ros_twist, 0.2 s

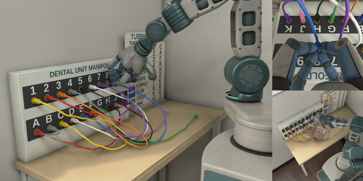R 583 -22 1022, 71 0 -71, 50 71 50, 6, tips 0 -15 156, 17 0 157, 0 10 153, -10 0 153. Camera -70 745 1212, 58 -79 -23, -81 -59 -1

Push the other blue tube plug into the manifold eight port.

twist: {linear: {x: 0.006, y: -0.002, z: 0.000}, angular: {x: 0.00, y: 0.00, z: 0.00}}
gripper: {position: 0.000}
thumb: {thumb_x: 0.000, thumb_y: 0.000, thumb_z: 0.000}
index: {index_x: 0.000, index_y: 0.000, index_z: 0.000}
middle: {middle_x: 0.000, middle_y: 0.000, middle_z: 0.000}
ring: {ring_x: 0.000, ring_y: 0.000, ring_z: 0.000}
